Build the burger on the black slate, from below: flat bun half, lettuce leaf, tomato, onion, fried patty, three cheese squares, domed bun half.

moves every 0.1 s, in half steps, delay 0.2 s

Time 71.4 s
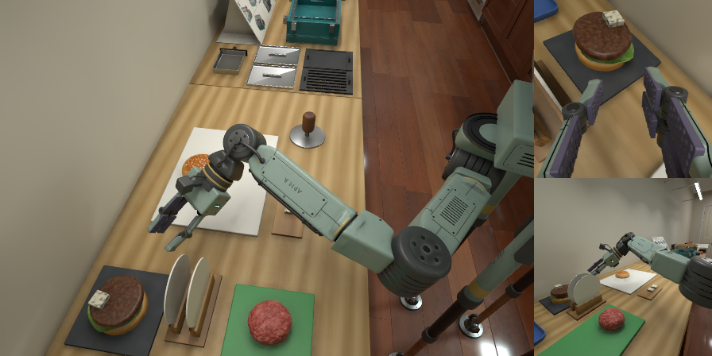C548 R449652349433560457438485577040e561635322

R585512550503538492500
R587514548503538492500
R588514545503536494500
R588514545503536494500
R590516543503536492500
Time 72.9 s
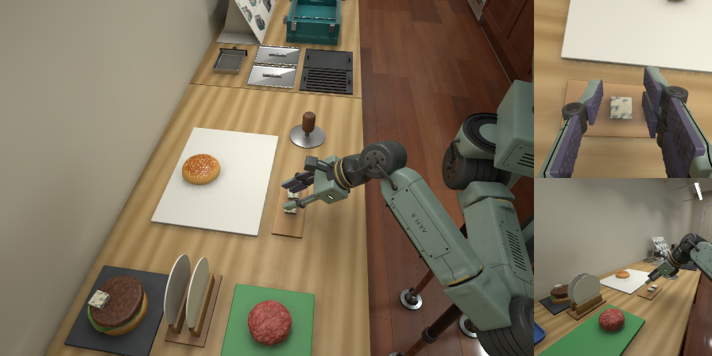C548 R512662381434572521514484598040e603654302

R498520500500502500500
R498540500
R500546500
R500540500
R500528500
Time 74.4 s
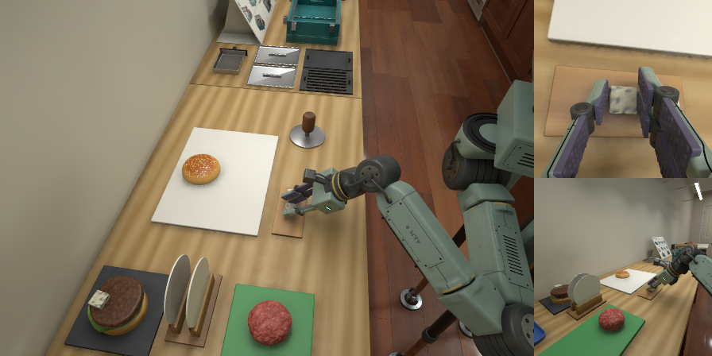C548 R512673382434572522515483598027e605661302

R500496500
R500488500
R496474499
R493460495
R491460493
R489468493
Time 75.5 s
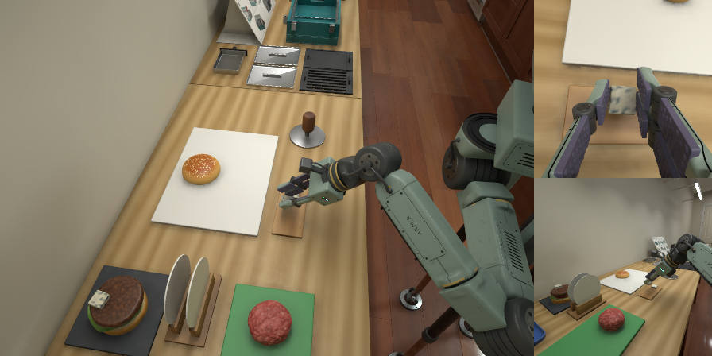C548 R510663380434572522515483598027e602655302

R475494493500492502500
R458492489498484502500
R442490485499476504500
R427486481499470506500
R421484478499466506500
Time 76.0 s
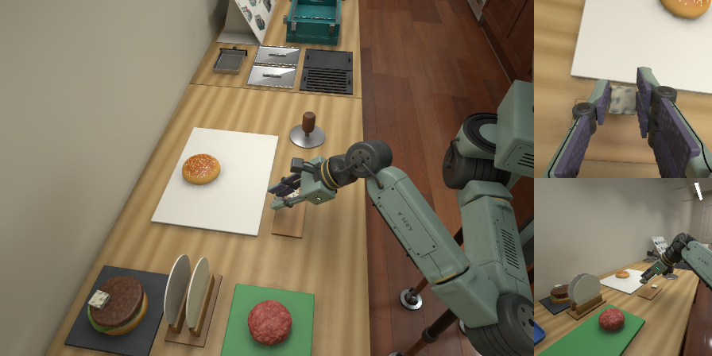C548 R505662379432571517508484598027e598652302

R420484476497464506500
R422486473497462506500
R426486471497462506500
R430486470497464506500
R430486468497464508500
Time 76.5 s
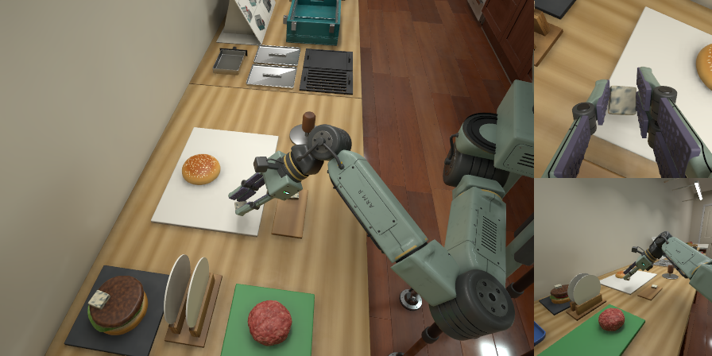C548 R481658372427568491474485596027e581643308

R429488466497462508500
R433488464497462506500
R435488462497462506500
R436490458497464508500
R438490451497464508500
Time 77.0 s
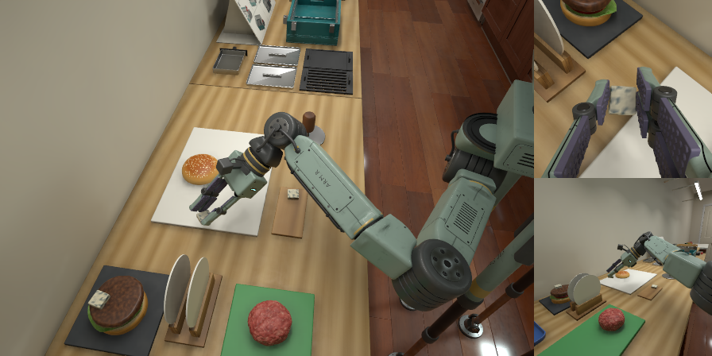C548 R463654362431563464444485582027e566636318

R441492445497464506500
R444492442497464506500
R449494434497462506500
R453498427497464506500
R456500419499464506500
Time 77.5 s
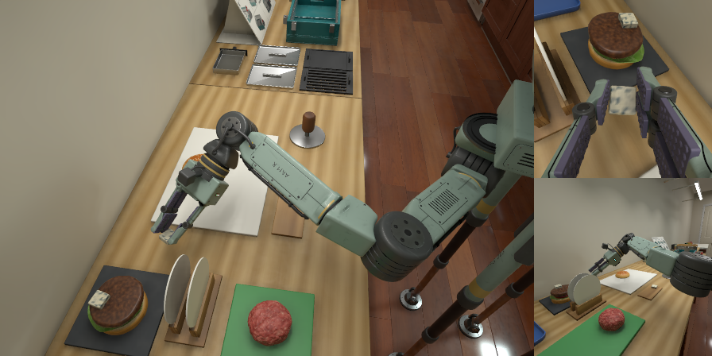C548 R446652348444558441421483559027e553633329

R459502412499468506500
R459504412497482504500
R462506418498494502500
R467510430
R475514447
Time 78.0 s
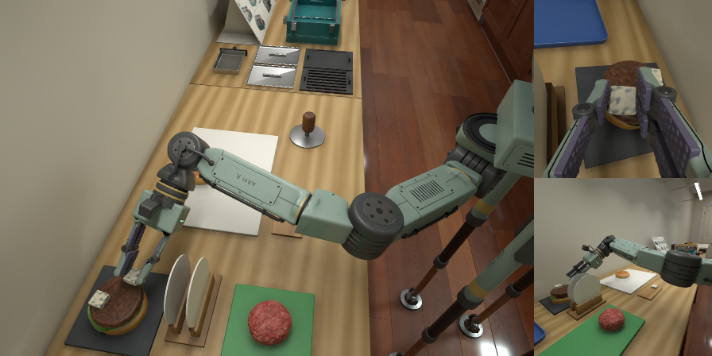C548 R434652325459555427409480536026e544633340

R484520468
R492526485
R497526494
R500524498500500500508
R500514500
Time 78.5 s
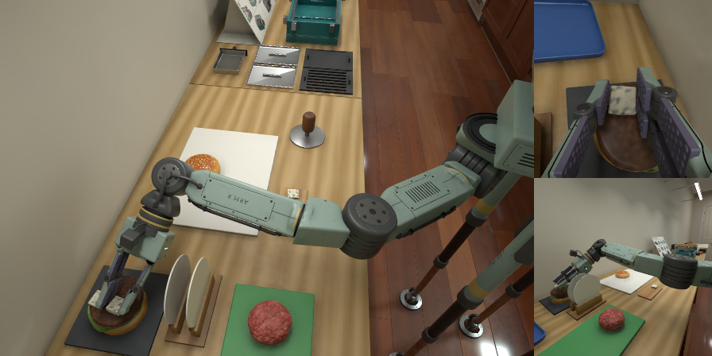C548 R430656315459555427409480536026e543636342

R500506500
hold
R500500500
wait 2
R501488508500504500500
R502476520500508498505
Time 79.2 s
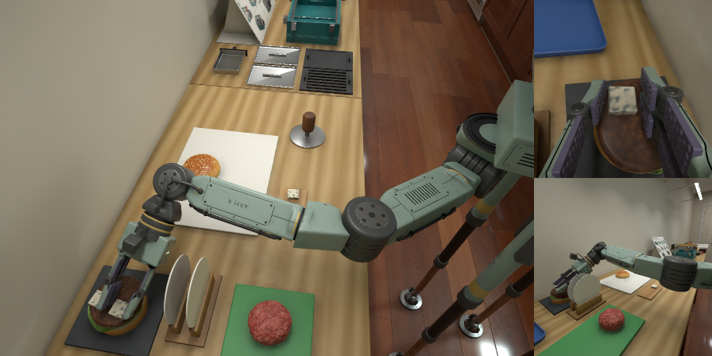C548 R430660315459555427409480536035e543637341

R510472547501514496500
R515476575503520494500
R518480593503524494500
R519486602503526494500
R521494606503528492500
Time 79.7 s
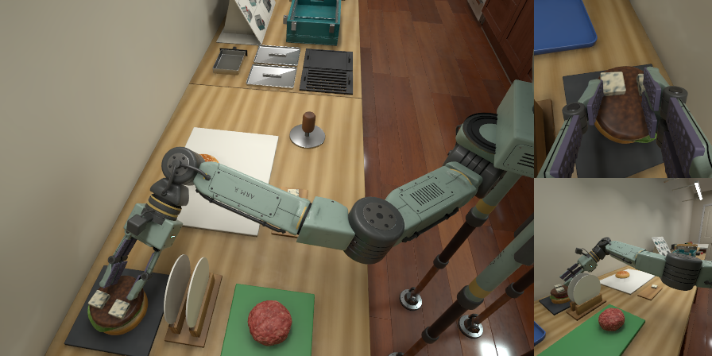C548 R431654325453557432413482546040e545634338

R521498606503528492500
R527500607505530491500
R535504602505532489500
R548506595505532489500
R561510587505532489500
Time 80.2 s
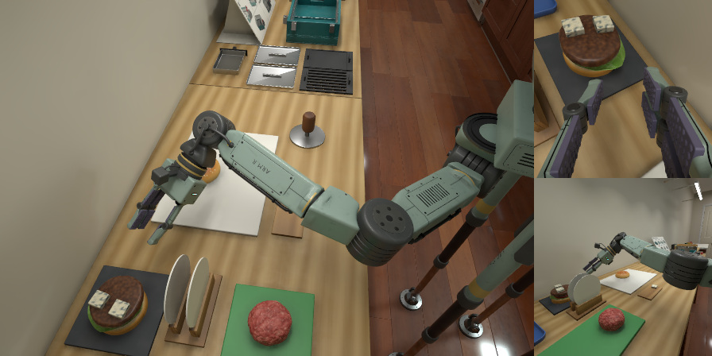C548 R437652354441562448427486566040e547632336

R574510575505532491500
R585512568505532489500
R590512557505532489500
R595514549505532489500
R600516542505532489500e545514456
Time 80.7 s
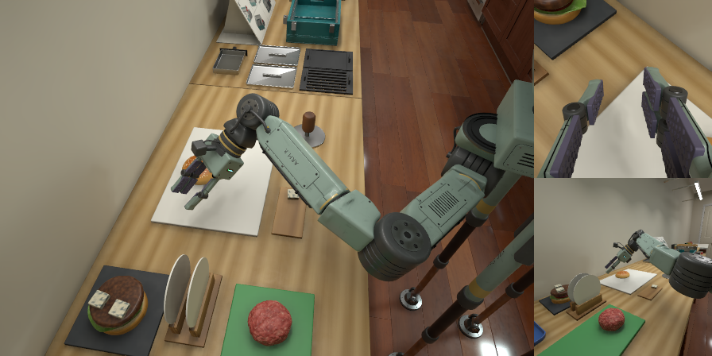C548 R453654375434568468447488584040e553634329

R603516538505532489500e547516458
R603514532505532489500e549518460
R602516528505530489500e548526462
R604516523505528489500
R605516519505528489500
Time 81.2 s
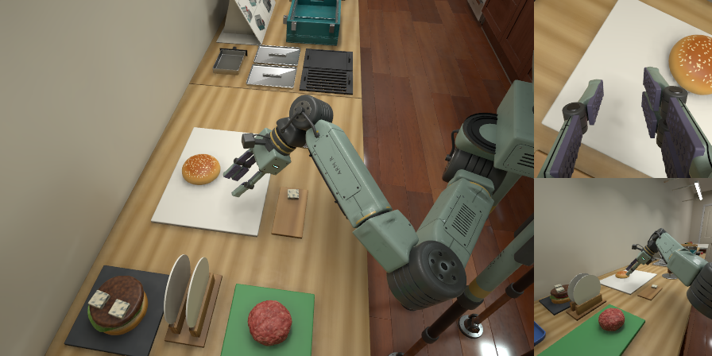C548 R482658388434575493476488596040e566638317

R596514514503526492500
R584512512503520494500
R560510509501514494500
R535508504501508496500
R516504502501504496500
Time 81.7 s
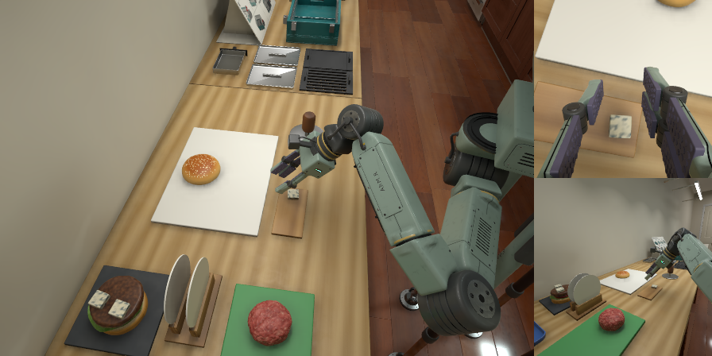C548 R509662393439579510498486599040e579645309

hold
R500500500
R500500498500500500500
R500504498
R500520500
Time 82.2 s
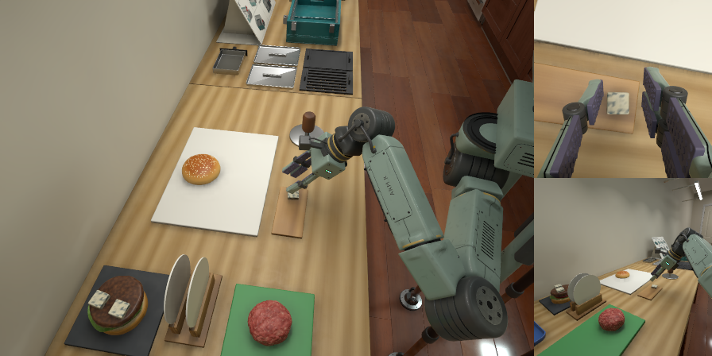C548 R514662394442580513502486599040e581647308

R500538500
R500544500
R500540500
R500526500
R500514500
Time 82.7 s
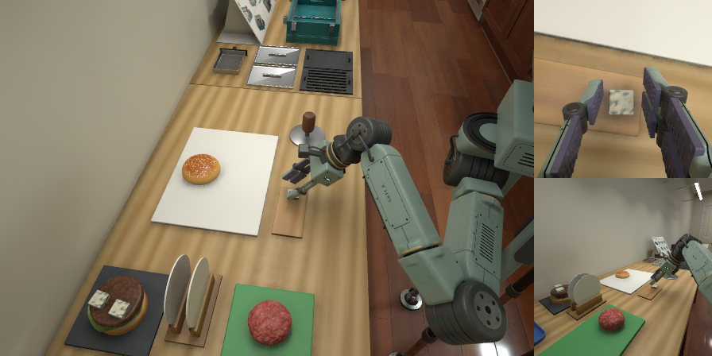C548 R514669394442580513502486599040e582651307

hold
R500502500
R500500500500500500493
hold
hold
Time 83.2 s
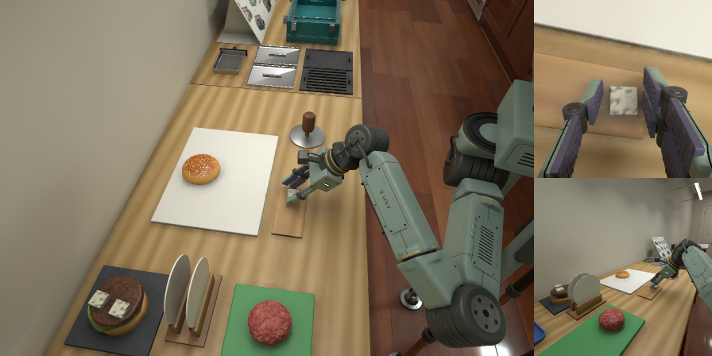C548 R514673394442580513502486599040e583654307

hold
hold
R500498500500500500497
R500498500500500500493
hold
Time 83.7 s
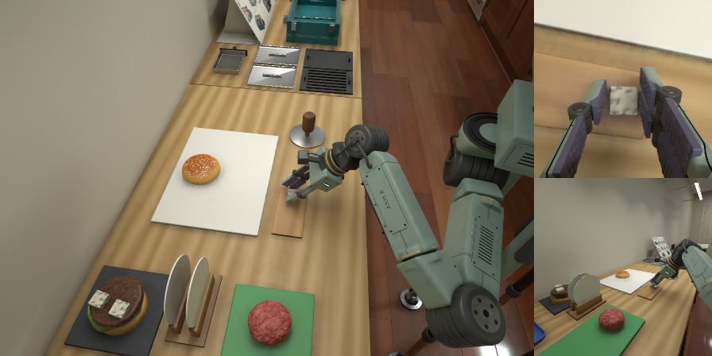C548 R514673394442580513502486599033e583654307

hold
R500492500
R500482498
R496468497
R491458495
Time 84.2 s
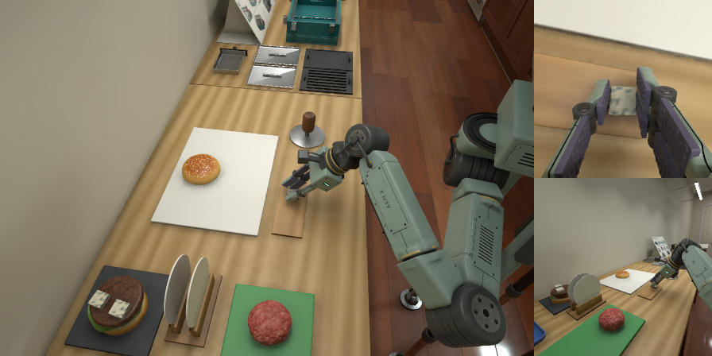C548 R514672394442580513502486599026e583653307

R491464493
R491474491
R491486493
hold
hold
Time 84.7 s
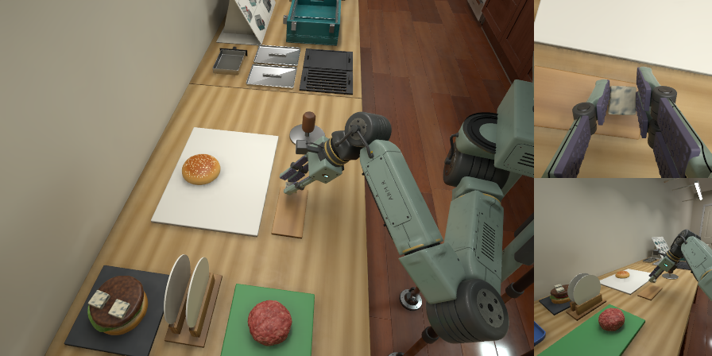C548 R512663392442580513502485599026e582648308

hold
R489498495500496502500
R476494489498490502500
R457492481499484504500
R442488473497478506500
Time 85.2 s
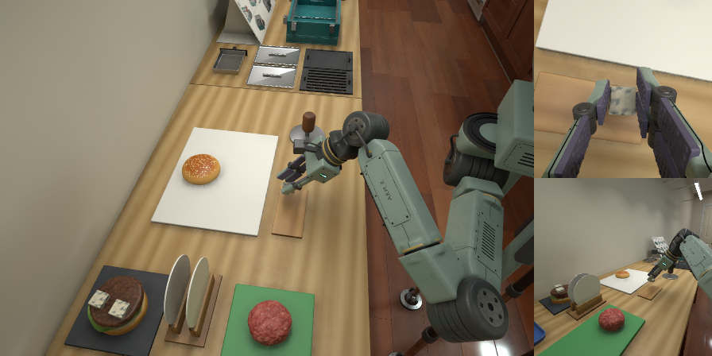C548 R510663391441580512500486599026e582648308

R429486464495470509500
R420482460495466511500
R420482458495464511500
R422484457495462511500
R424484459496462513500
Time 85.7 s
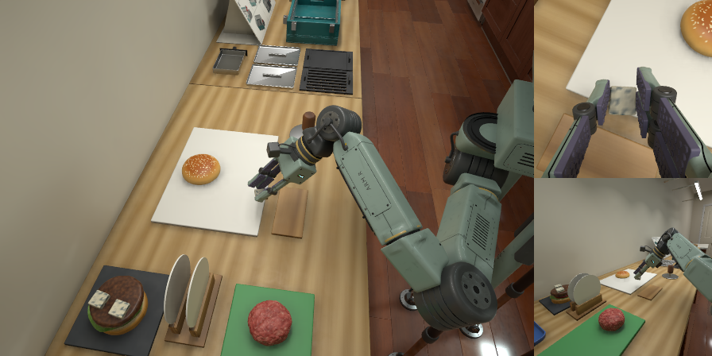C548 R492659382435576493476488596026e575641311

R428486459496464513500
R428486455495462511500
R430488454495462511500
R432488452495464511500
R431488450495464511500
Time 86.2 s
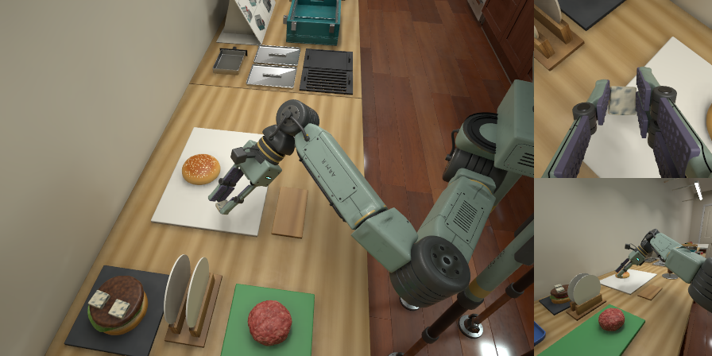C548 R471655370435569467445488583026e565634319

R433490448495464511500
R433492446494462513500
R434492442494464513500
R434494436495464511500
R435498428495464511500
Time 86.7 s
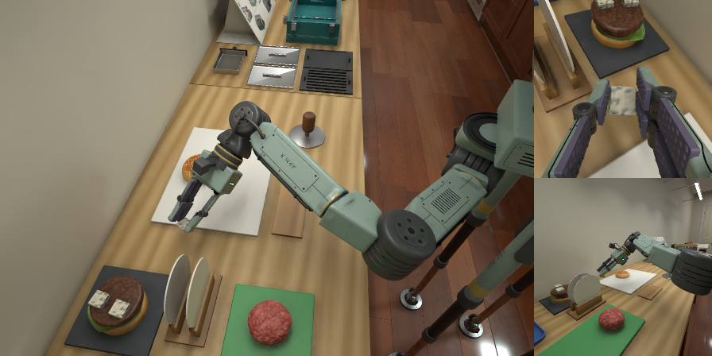C548 R453652356445561443421485560026e554631329

R438500425495466511500
R438502421497478508500
R438506425499490504500
R448510436
R458512451
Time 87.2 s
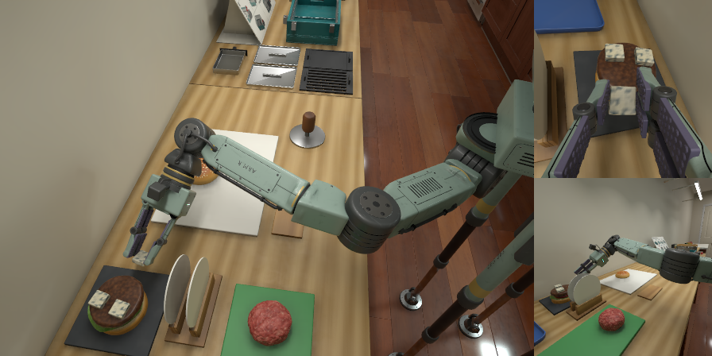C548 R436652335459555428409480537026e543631342

R474518469
R486524486
R495528495
R498526498500502500509
R500516500
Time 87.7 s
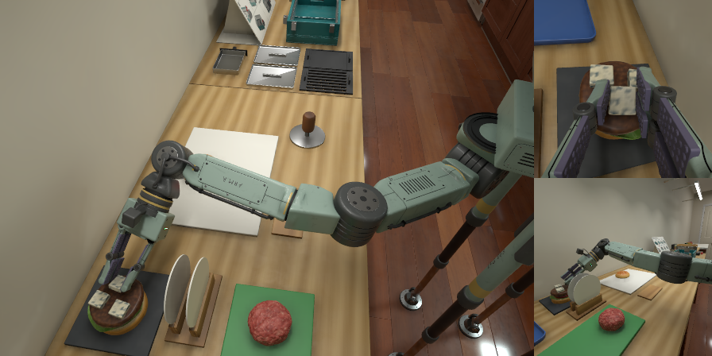C548 R428657326459555427409480536026e539634347

R500506500
hold
hold
hold
R503492510500502500500
R507486523498506500540
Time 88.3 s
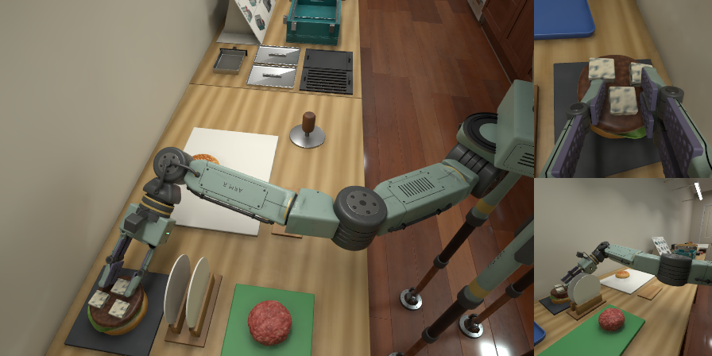C548 R427660326459555427409480537035e540636346

R512486549498514498540
R517490572500520498540
R521496588500524498540
R524502596498526496540
R525506600497528494540
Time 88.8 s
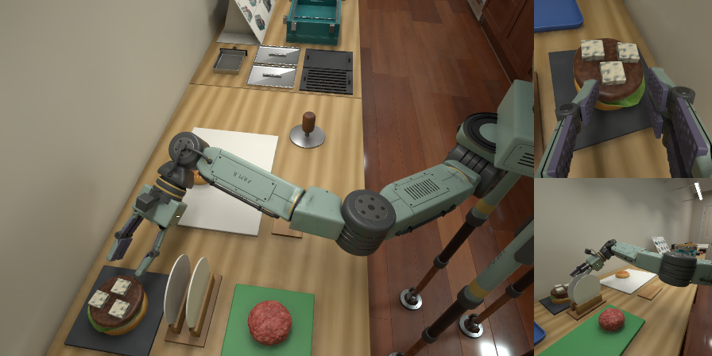C548 R431657338450555432414481548053e542634343

R525508600497530494540
R527508601498532496540
R525510600500532496535
R525512602499532494500
R525512600497532494500
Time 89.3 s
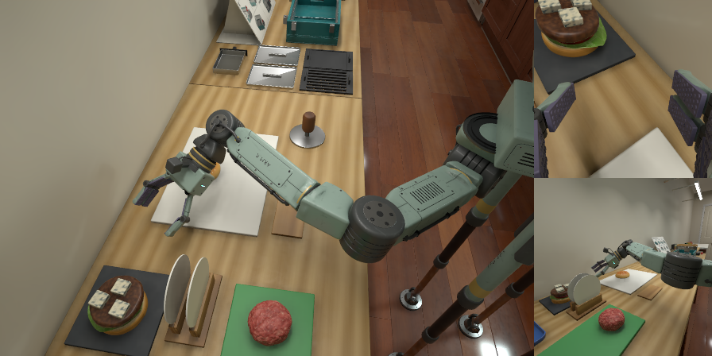C548 R437658366435555447431486571097e545634339

R525512602498532496500
R525514602500530496500
R525514602500530496500
R524512596498528496500
R523512588498524496500
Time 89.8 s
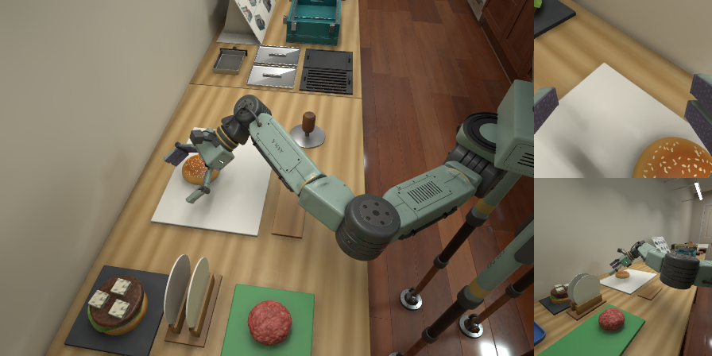C548 R444662391425557465452489587119e543635340

R519512574500520496500
R513508553500514498500
R508504533500508500500
R504502514
R500502504
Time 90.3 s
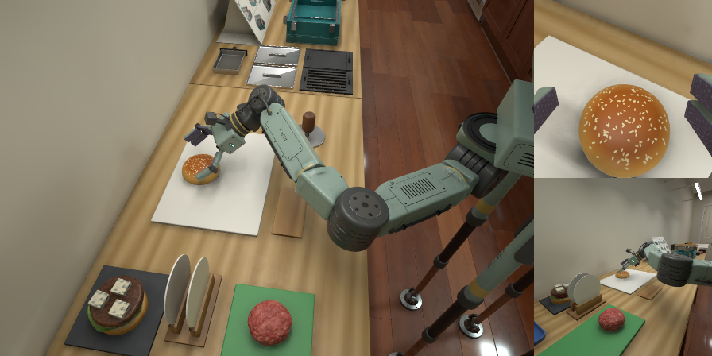C548 R449665414421558481471492595119e540636346

hold
R500500500
R500502500
R500520500
R502540500e500512498
R500546498
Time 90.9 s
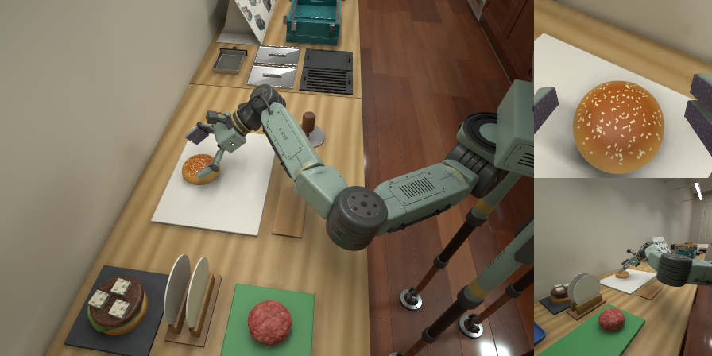C548 R449665415421558481471492595119e540636346

R500538498500502500500
R500530500
R500518500500500500490
R504506500
R508498501502500500480
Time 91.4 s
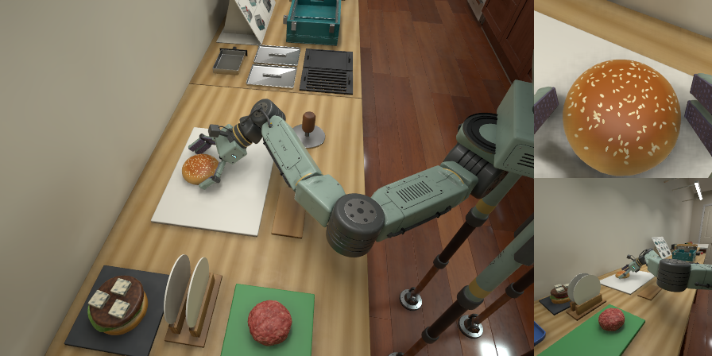C548 R449676415421558482472492596119e540640345

R508498501
R506500501502500500483
R506500499
R506502497502500498500
R504502498
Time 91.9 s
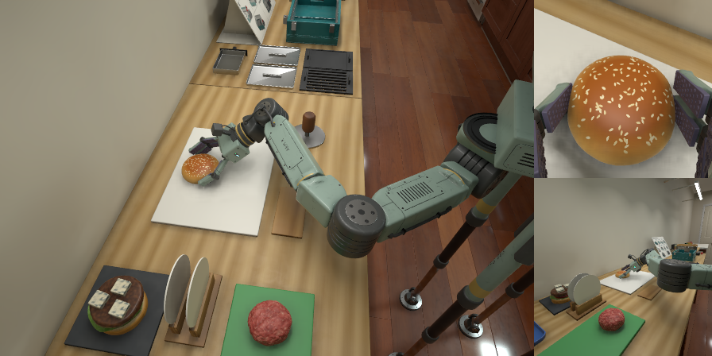C548 R451674416420558483472490596095e540641345

hold
hold
R500502500500498500496
hold
hold
hold
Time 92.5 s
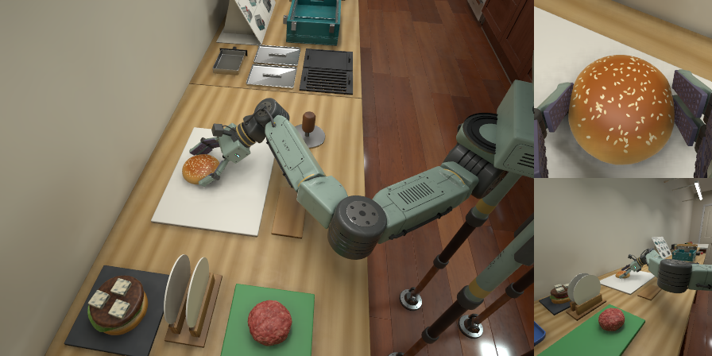C548 R452674415420558483472490596092e540641344

R500502496
R500494496
R500482496
R497462494
R497452490
R496458486
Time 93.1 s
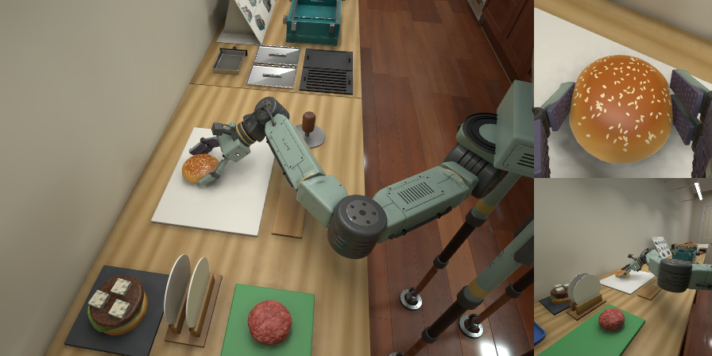C548 R452673415421558483472490595089e540640344

R496470486
R497484492
hold
hold
hold
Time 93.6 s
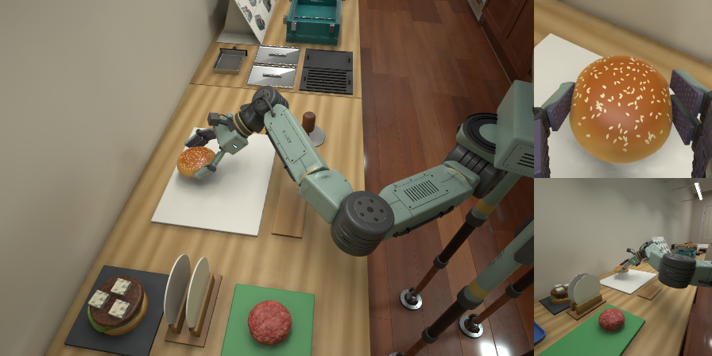C548 R451663412421558483472490595089e542636343

R497498490500498500500
R493496475500494500500
R486494455500486500500
R482492436500480502500
R476488418500474502500
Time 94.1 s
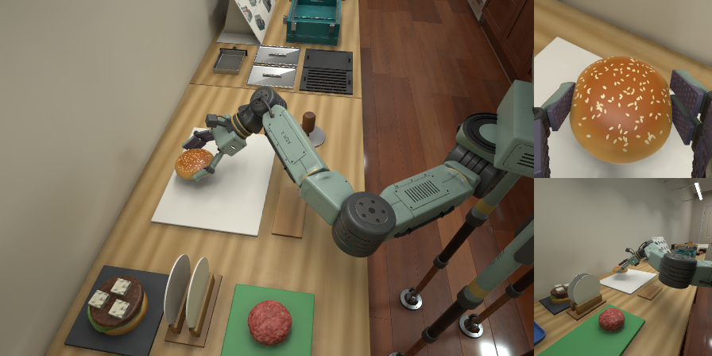C548 R450663408421558480468490594089e542635342

R472486403498468500500
R469484395498466500500
R469484395498464502500
R471484397498462502500
R471486399498462502500
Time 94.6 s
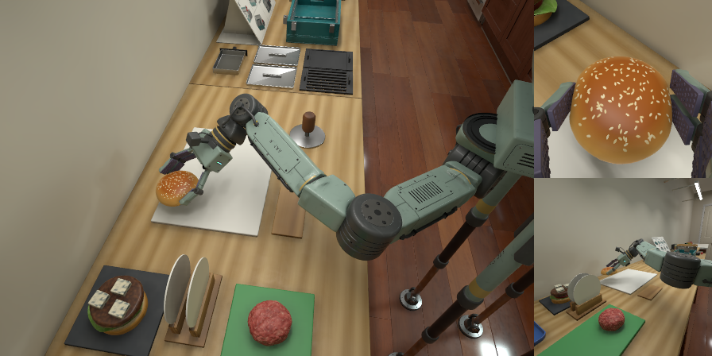C548 R442659384429558459444490582089e544634340

R471486399498462502500
R471486399498464502500
R471486399498464502500
R469486395496464502500
R469488397496468502500
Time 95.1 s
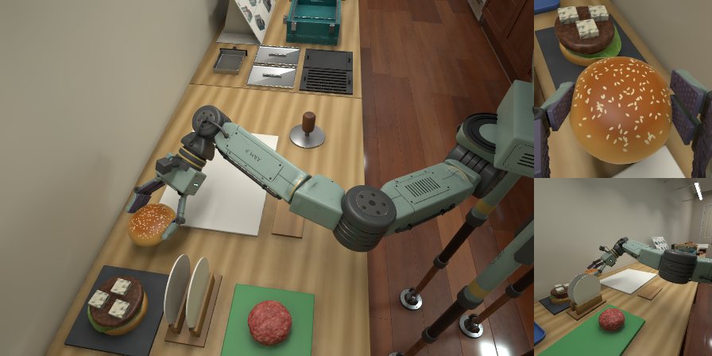C548 R435656355448556436419490557089e542632344

R470490401498474502500
R473490409498486502500
R474492421498496502500
R480498438
R485502458
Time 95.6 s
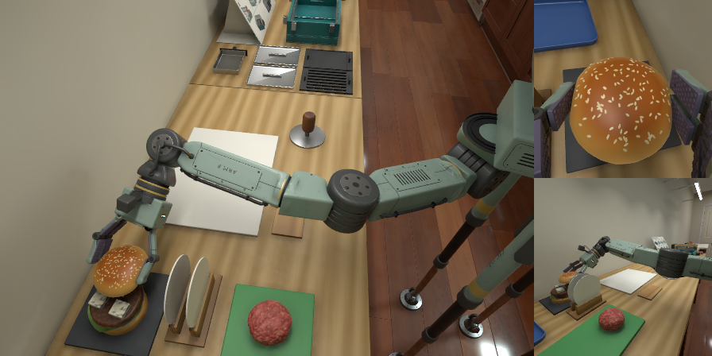C548 R427653327464555425407489536089e537632354

R489510477
R495516491
R498522498
R500524498500500500509
R498516498
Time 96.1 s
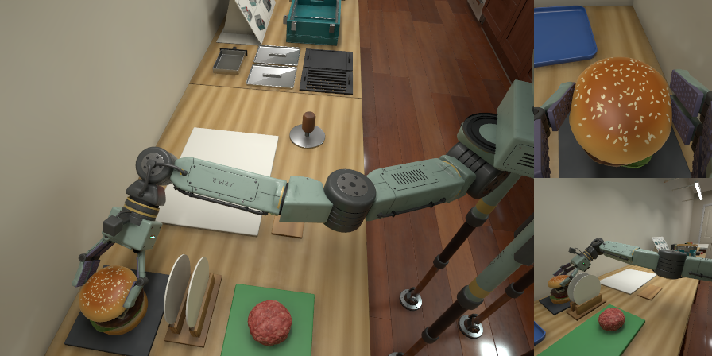C548 R424655319463555425408489537089e536634355

R498506498500500498517
R498502498
R497504494500500498513
R495506493
R496504497498502498500
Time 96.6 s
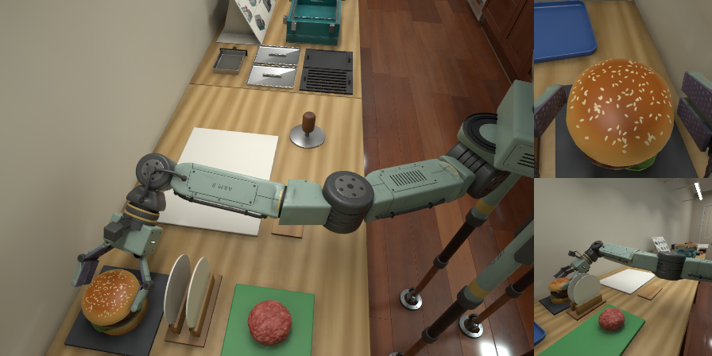C548 R424658318464555424408490537108e535635355

R498502498
R500500498500500500500
hold
R500500502
R500498502500500500504
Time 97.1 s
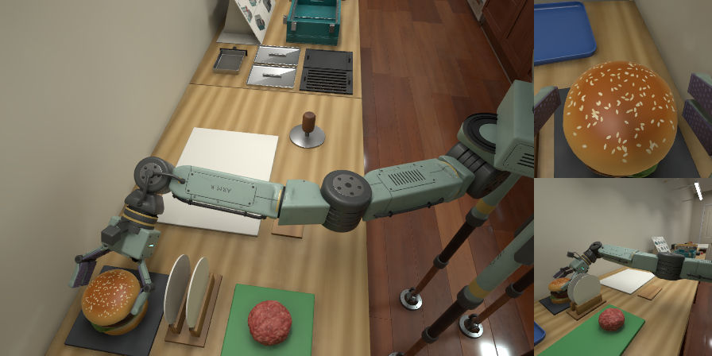C548 R423659317464555424408491537116e535636357

R500488500
R500474502
R503452508
R506434513
R512426529
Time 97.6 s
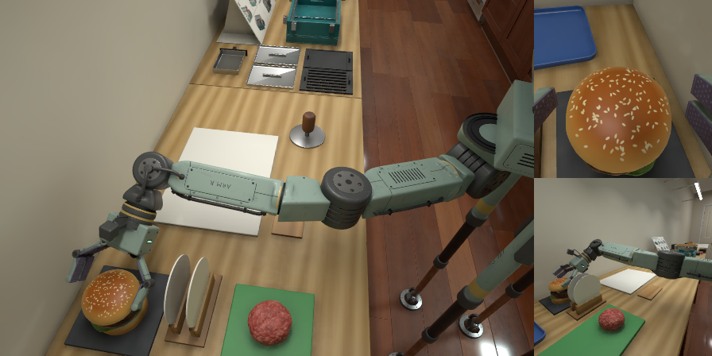C548 R423655318464555424408492537120e534635357

R520426548
R526440563
R531456573
R529474571
R526488559
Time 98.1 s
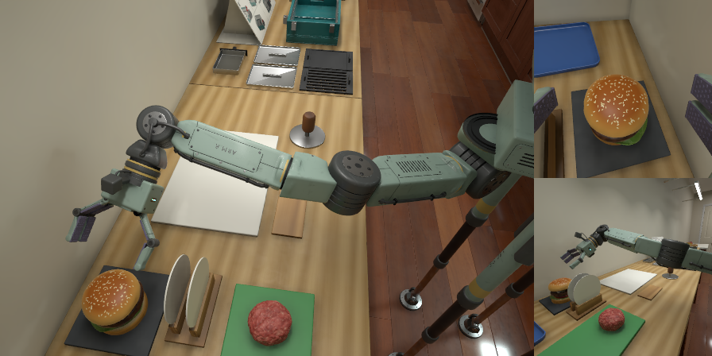C548 R428637330464555424408491538120e536625359

R520498544
R512500529
hold
R501502506
hold
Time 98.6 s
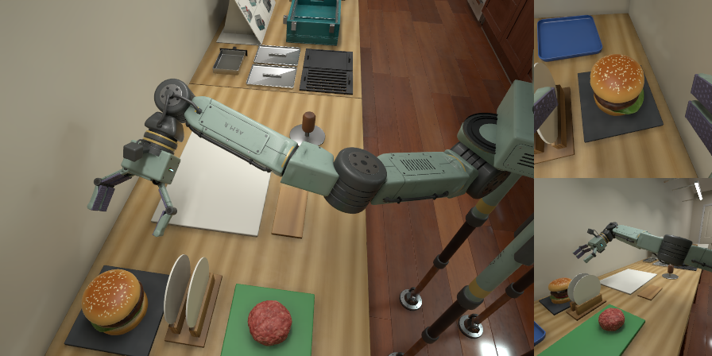C548 R433634342464555424408491537120e538622358

hold
R500500498
hold
hold
hold
hold
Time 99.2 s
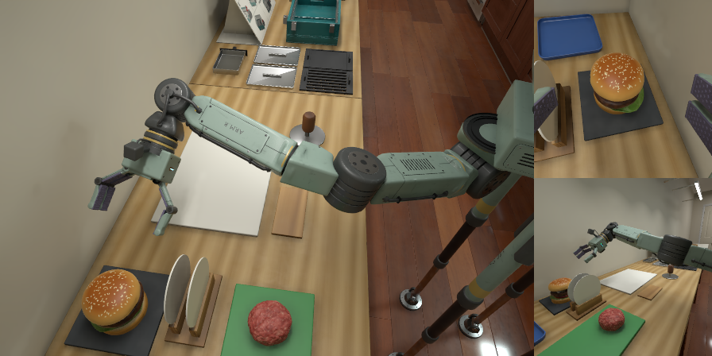C548 R433634343464555424408491537120e537622358

hold
hold
hold
hold
hold
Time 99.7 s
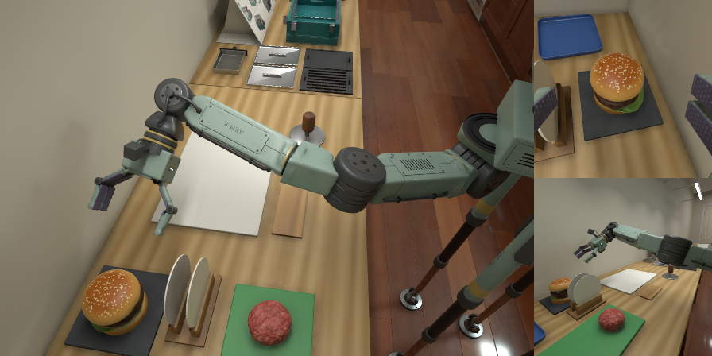C548 R433634343464555424408491537120e537622358

hold
hold
hold
hold
hold
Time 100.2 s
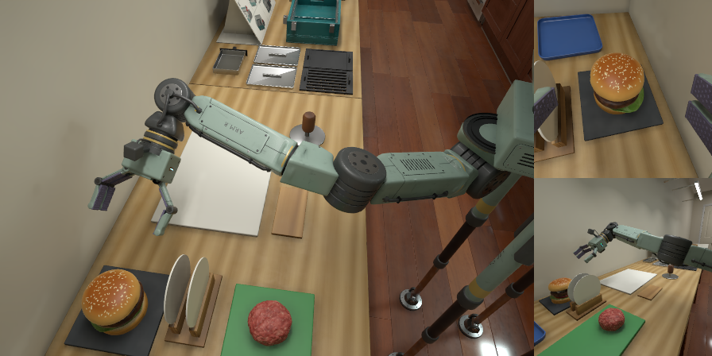C548 R433634343464555424408491537120e537622358

done
